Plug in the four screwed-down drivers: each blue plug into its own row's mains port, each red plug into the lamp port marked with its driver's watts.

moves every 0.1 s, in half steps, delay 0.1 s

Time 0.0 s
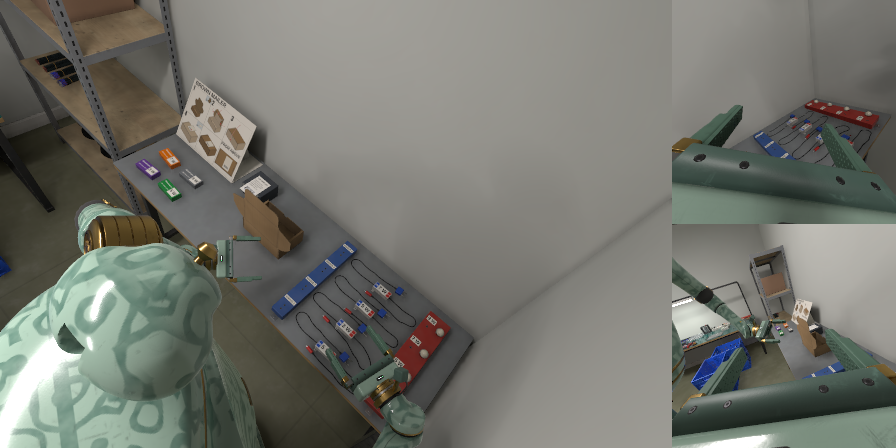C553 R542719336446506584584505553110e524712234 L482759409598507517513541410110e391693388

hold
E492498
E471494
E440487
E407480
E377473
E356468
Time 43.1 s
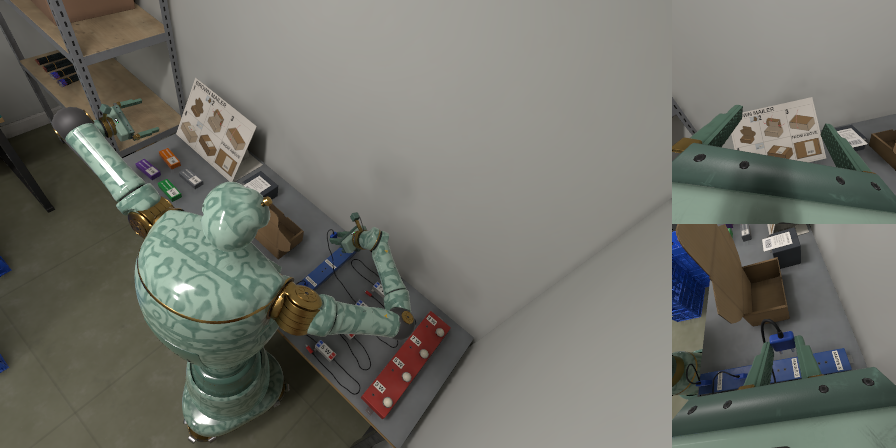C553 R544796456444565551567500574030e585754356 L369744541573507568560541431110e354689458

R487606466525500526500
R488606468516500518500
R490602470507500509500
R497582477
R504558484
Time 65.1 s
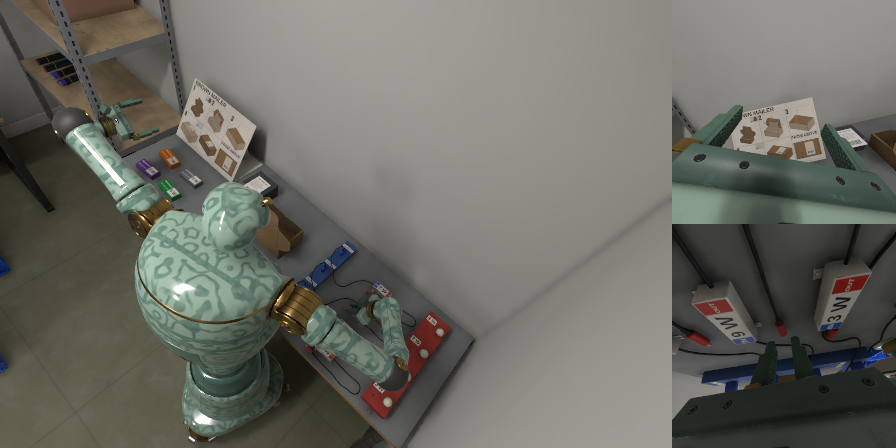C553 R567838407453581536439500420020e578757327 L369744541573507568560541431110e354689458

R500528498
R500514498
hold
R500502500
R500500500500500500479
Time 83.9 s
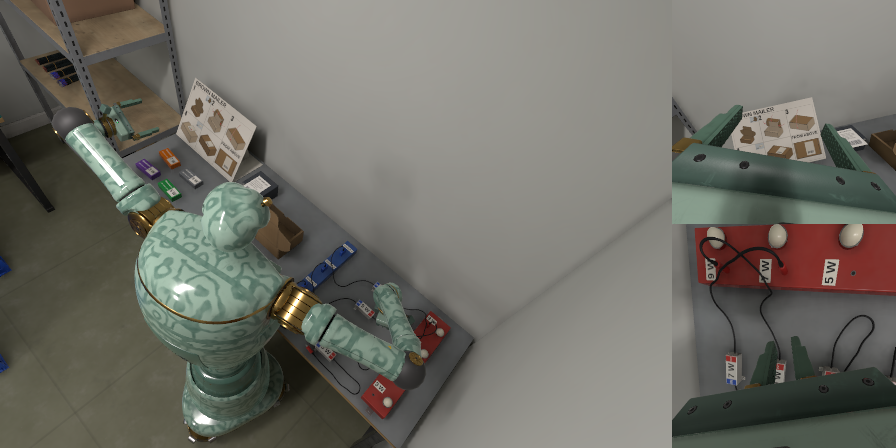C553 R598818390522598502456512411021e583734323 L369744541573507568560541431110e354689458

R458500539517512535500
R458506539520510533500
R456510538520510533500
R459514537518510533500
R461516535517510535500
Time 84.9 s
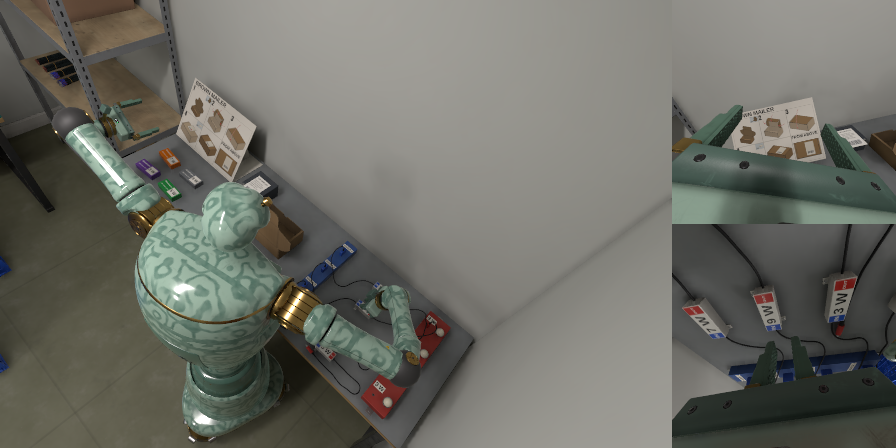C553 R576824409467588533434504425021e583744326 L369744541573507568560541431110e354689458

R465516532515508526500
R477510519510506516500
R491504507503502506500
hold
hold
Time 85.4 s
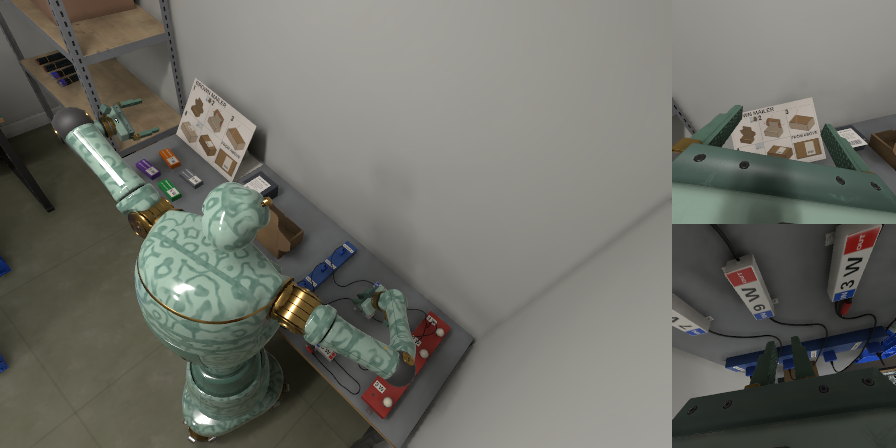C553 R572826413457581540431500428021e582749328 L369744541573507568560541431110e354689458

hold
B494501500
B483504500
B469507500
B457509500
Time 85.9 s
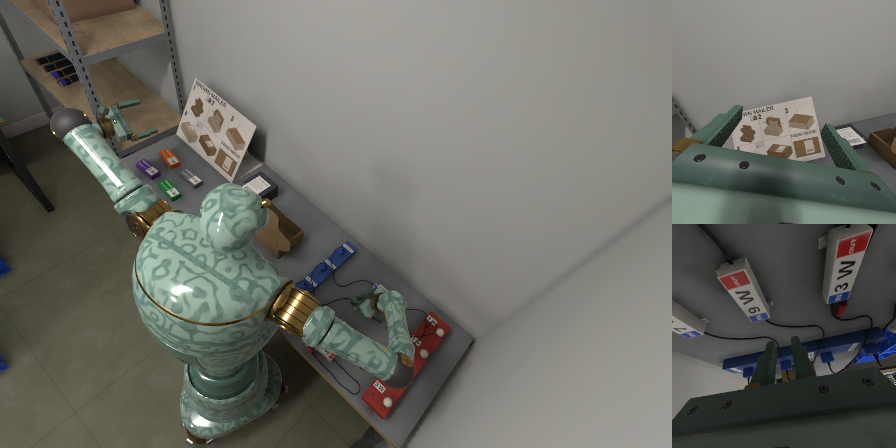C553 R568827409457581540431499427021e577749323 L365744537573508568560541431110e349689454

B448511499
B442512499
B438513499
B436513500
B438513500
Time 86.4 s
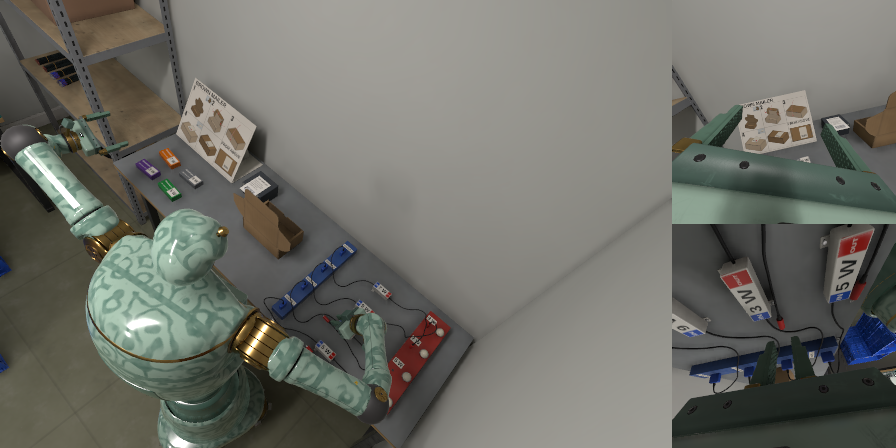C553 R547826386457581540431500428021e557749300 L344744513574507567560541431110e329689431

B444512500
B452511499
B462508499
B474506500
B487503500
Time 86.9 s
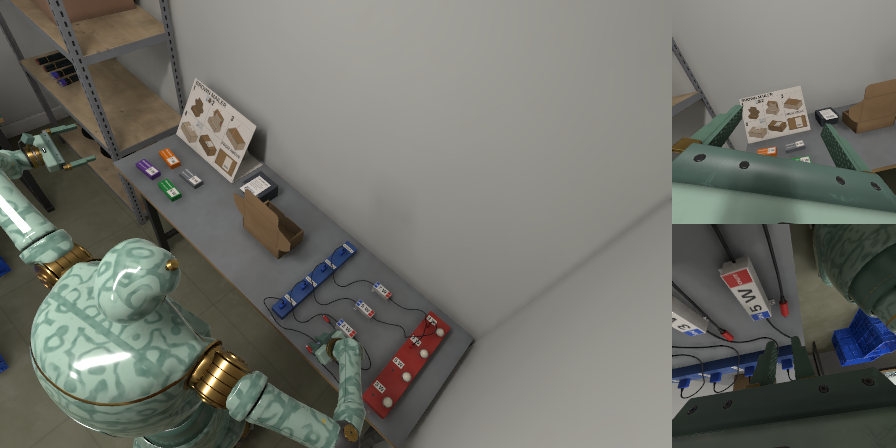C553 R530826368458581541431500428021e541749282 L328744496574507567560541431110e313689414

hold
hold
hold
hold
hold
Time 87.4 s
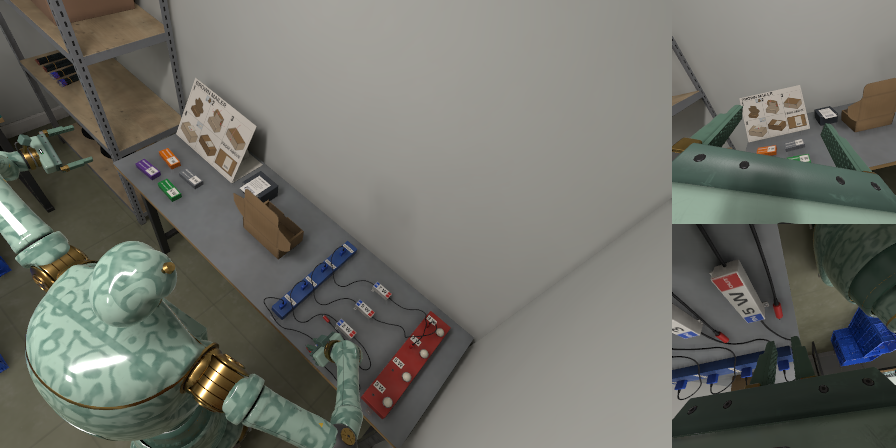C553 R530826367457581540431500428021e540749282 L328744496574507567559541431110e313689413

hold
hold
R500520500500504500500
R498542500500508500500
R498552502500510500500
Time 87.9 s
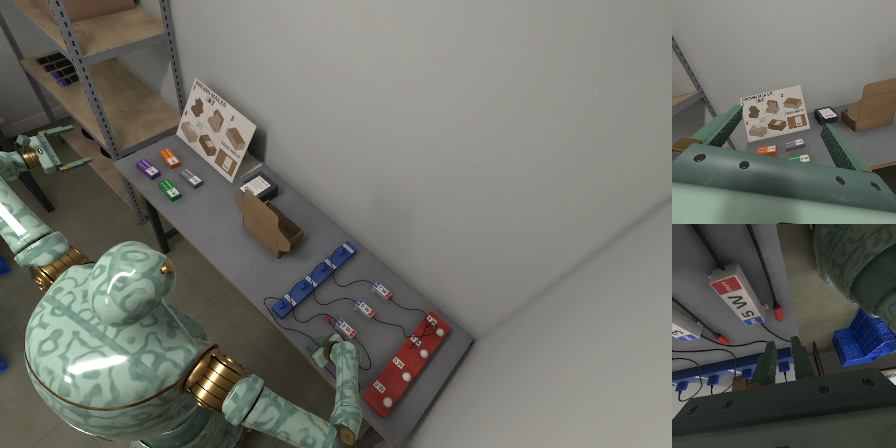C553 R530830368458581542429500430021e539752282 L328744496574507567559541431110e313689413

R500552502500508500500
R500548500500506500500
R500542500
R500528498
R500514498500500498500
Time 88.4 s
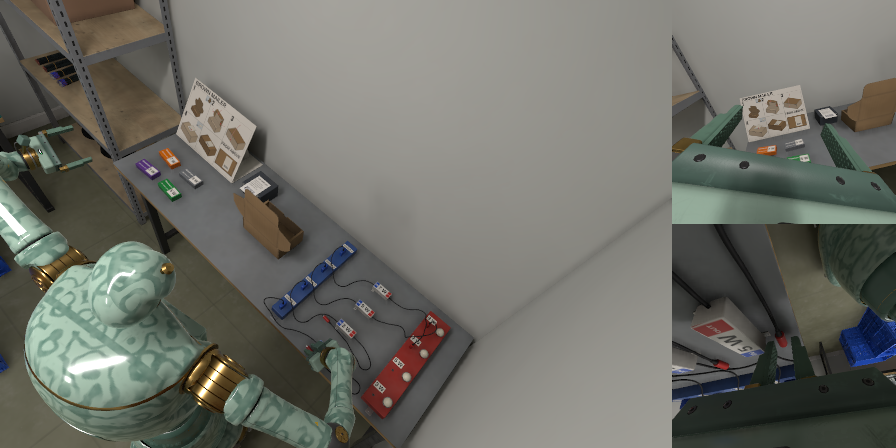C553 R530842368460581543426499433021e537759284 L328744496574507567559541431110e313689413

R500504500
hold
hold
R500500500500500500479
hold
hold
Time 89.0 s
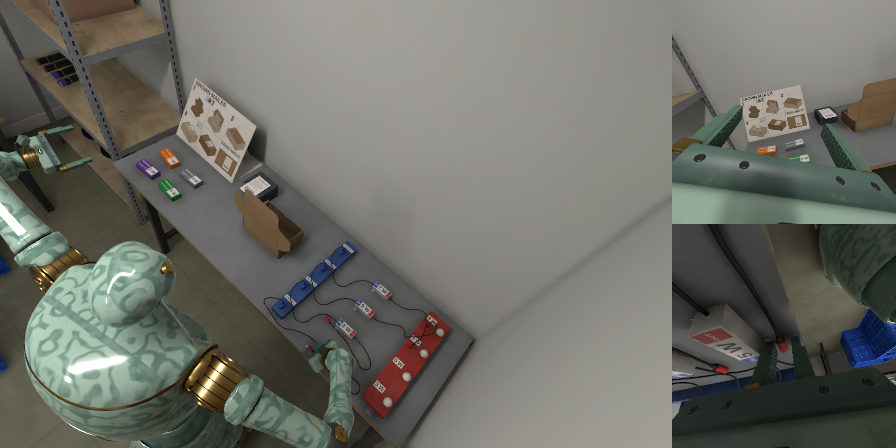C553 R530842368461581543426500433011e537759284 L328744496574507567559541431110e313689413

hold
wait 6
R500468500497498494500
R506436501492494485500
R530418504487492476500
R558420506484490472500
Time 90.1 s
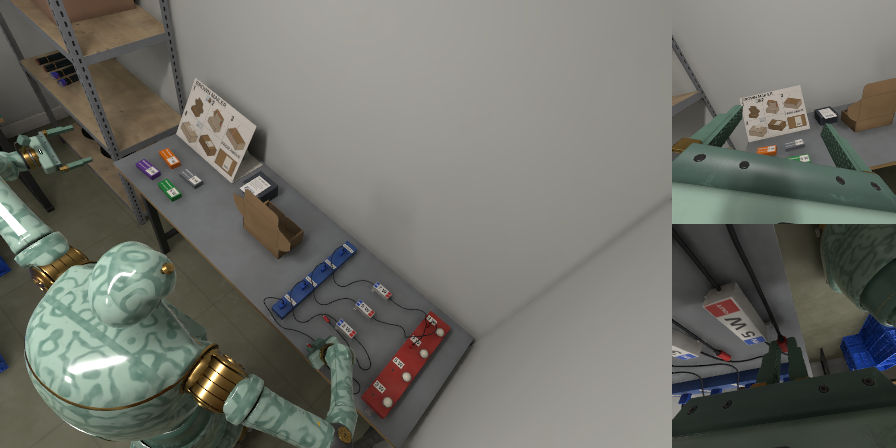C553 R532832368468587538429504430011e540752283 L328744496574507567559541431110e312689413

R584430509482488469500
R595440511480488467500
R601448511480488467500
R602448509480488467500
R602448509480488467500
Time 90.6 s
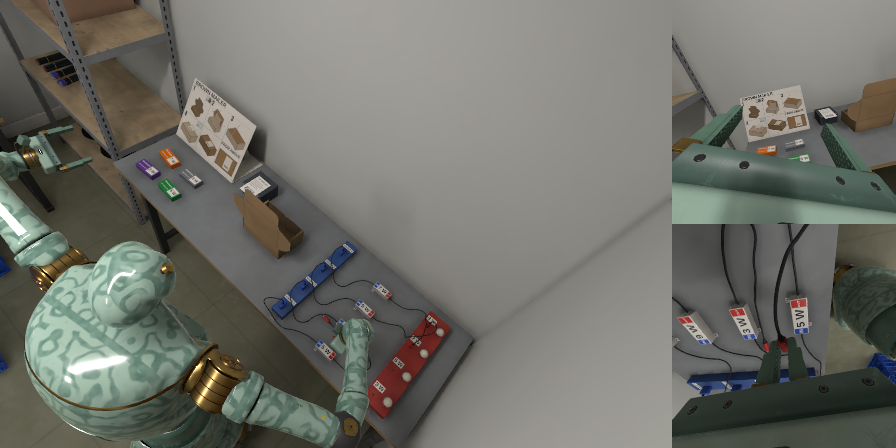C553 R556816371491597520439511421011e543749291 L328744496574507567559541431110e313689413

R601448511480488465500
R602450509480488465500
R600452507480488465500
R601456499480488465500
R602460491480488465500
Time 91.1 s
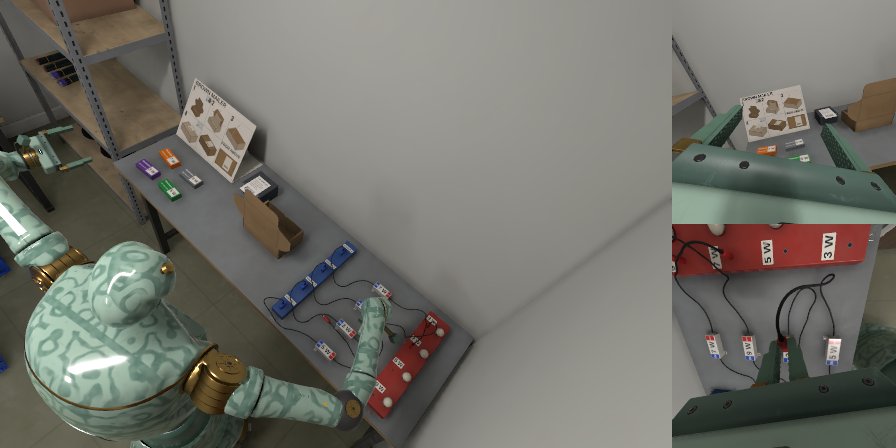C553 R583804373520598504452513413011e545749303 L328744496574507567559541431110e313689413

R602464479480488465500
R601468469480488465500
R600474461480488465500
R593484456480486465500
R572510457480486465500
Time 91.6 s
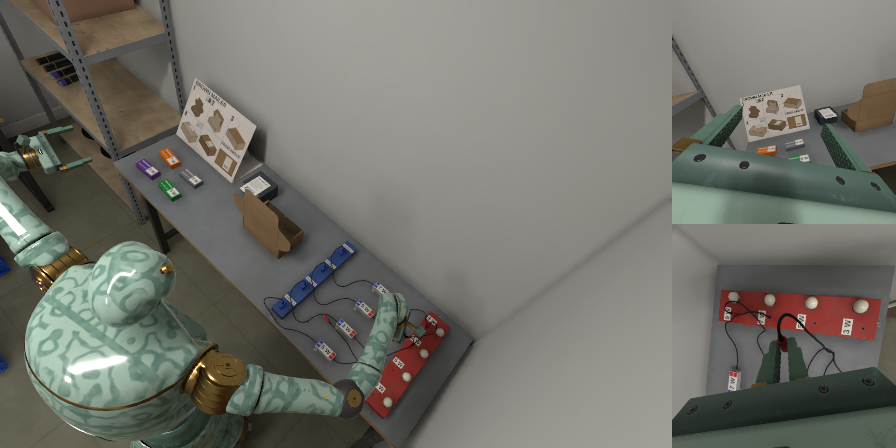C553 R608796366548587492465511407011e546748307 L328744496574507567559541431110e312689413

R547542462480486465500
R509574477480486465500
R477594493480486465500
R460604501480486465500
R460600499482488469500
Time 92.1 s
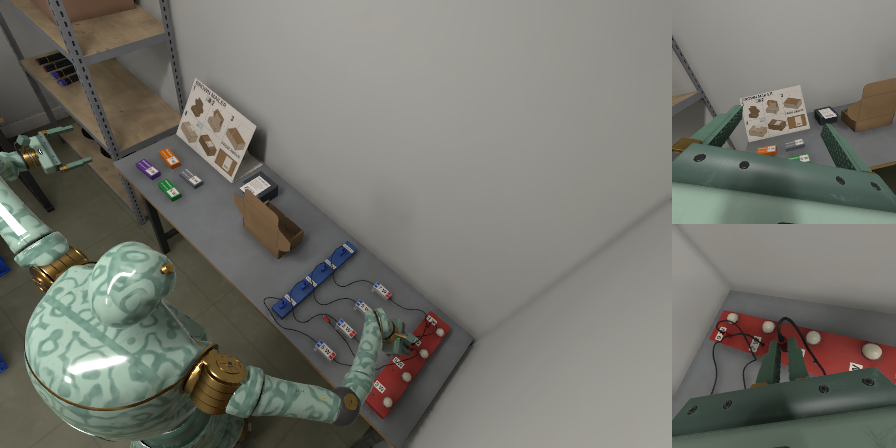C553 R610814361574566486478503402011e543756304 L328744496574507567559541431110e312689413

R471580494488492480500
R483556494
R493528495
R498510498
hold
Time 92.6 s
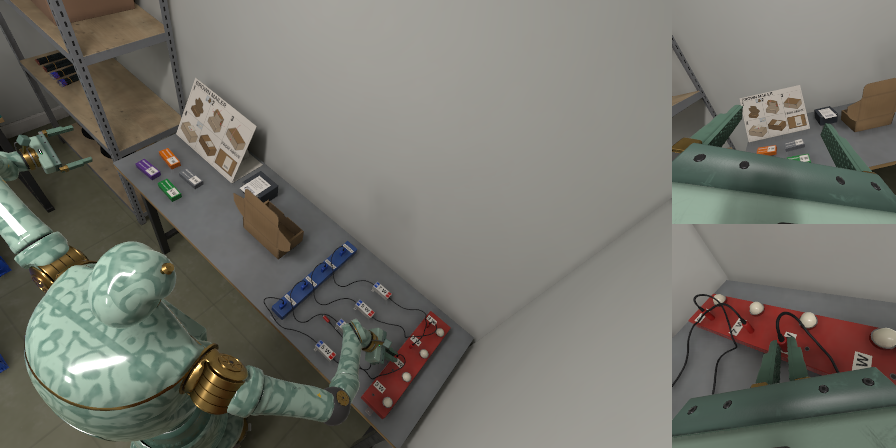C553 R606827360580559485482500402011e540763306 L328744496574507567559541431110e313689413

hold
hold
hold
R498502484e505490491
R496506467498500498500
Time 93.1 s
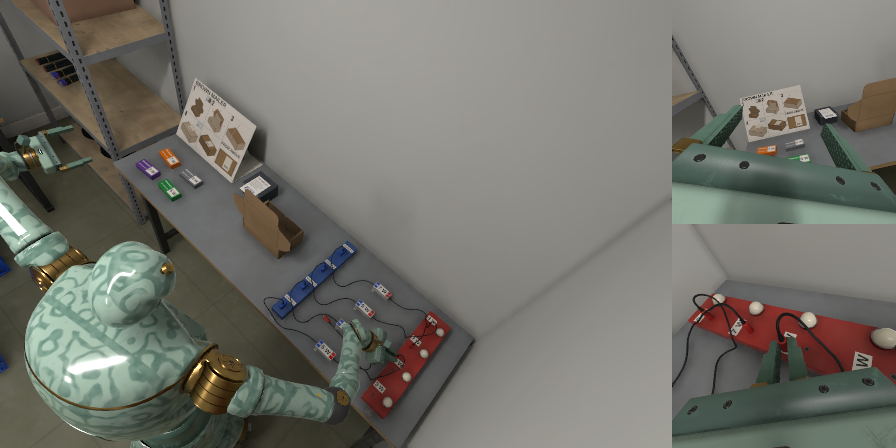C553 R606827359580559485482500402011e540762306 L328744496574507567559541431110e312689413

R495510459
R495512465498500498500
R497510479
R499512492
R500512498
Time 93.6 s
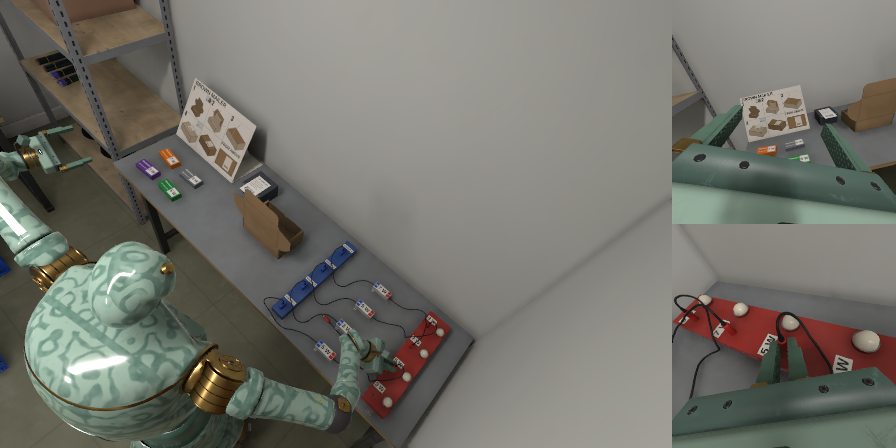C553 R605830352581557485482500402011e540762301 L328744496574507567559541431110e312689413

R500514498
R500514498
R500518498
R500522500500500502500
R500526498501500504500
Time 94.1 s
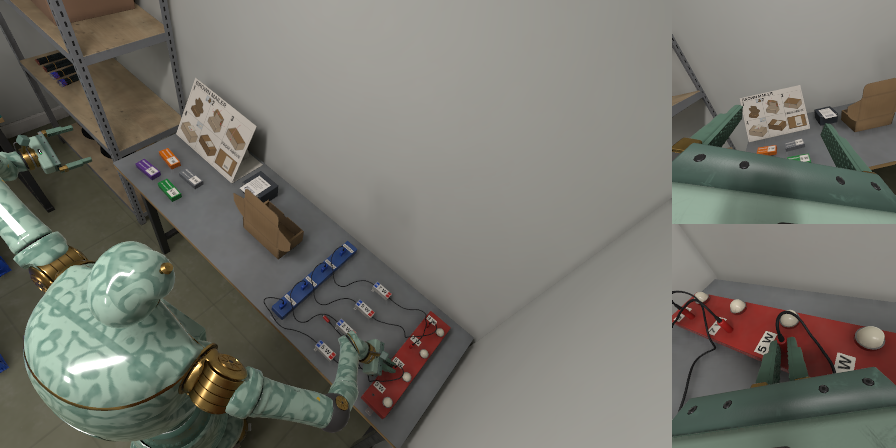C553 R605833352581556485481500402011e539763303 L327744496574507567559540431110e312689413

R500530498501500506500
R500532498
hold
hold
R498532500
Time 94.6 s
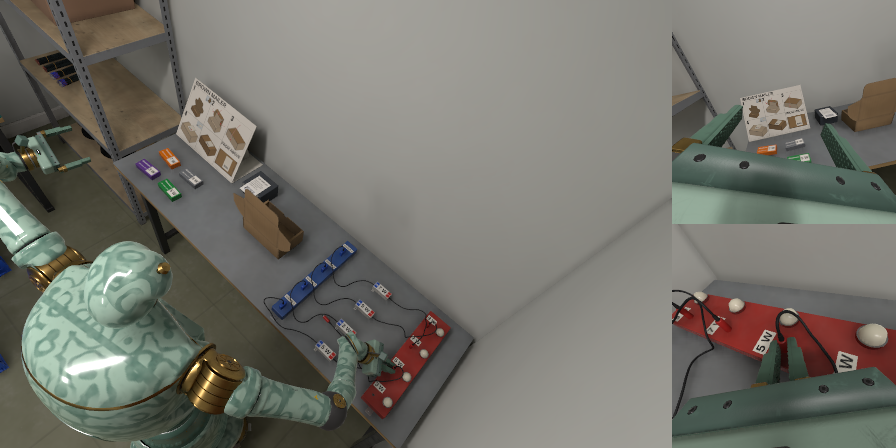C553 R605834352582555484481500402011e539765303 L327744496574507567560540431110e312689413

hold
R498530498
R498516498501498508500
R498504500501498506510
R498500500
hold
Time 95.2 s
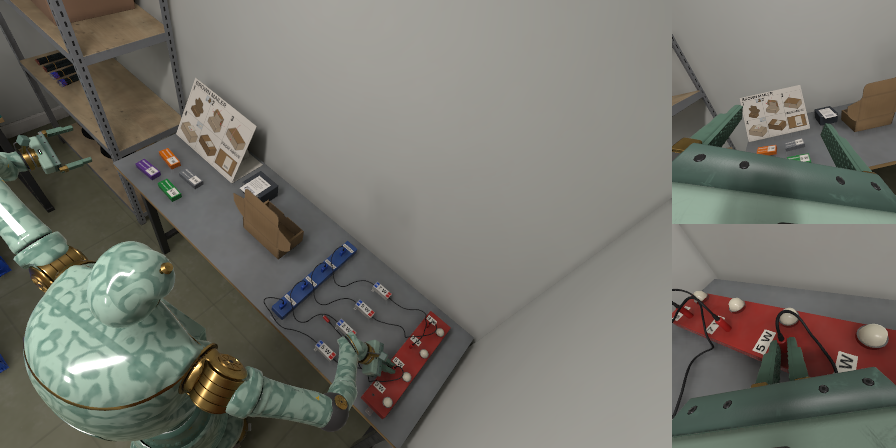C553 R605835352581556485482500402021e539764302 L328744496574507567559541431110e313689413

hold
R496496499
R486484502
R471470504500502502500
R460462509506506513500
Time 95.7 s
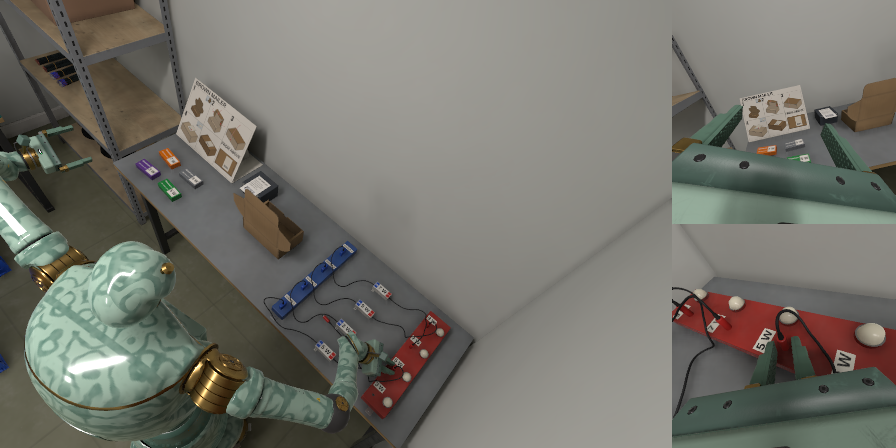C553 R603832352581557485482500402021e540762300 L328744496574507567559541431110e313689413

R458466513515510526500
R459470521518512533500
R458474529518512533500
R457478535518512533500
R457478537520512535500
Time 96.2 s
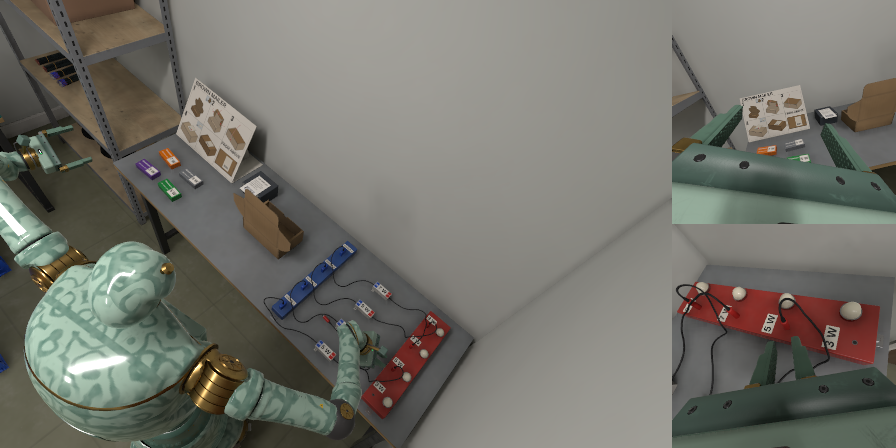C553 R592824357564576487473507404021e542756298 L328744496574507567559541431110e312689413

R457478537520512535500
R459480537520512535500
R456482541518512533500
R454486540518512533500
R454488542520510533500
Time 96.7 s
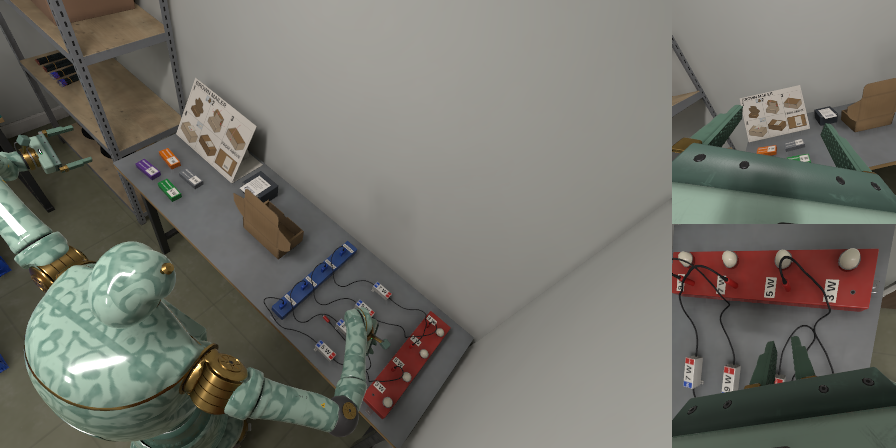C553 R581819367537593496460512409021e543754300 L328744496574507567559541431110e312689413

R454494542520512535500
R454500542518512535500
R452506542518512533500
R452512542520510533500
R454516542520510533500
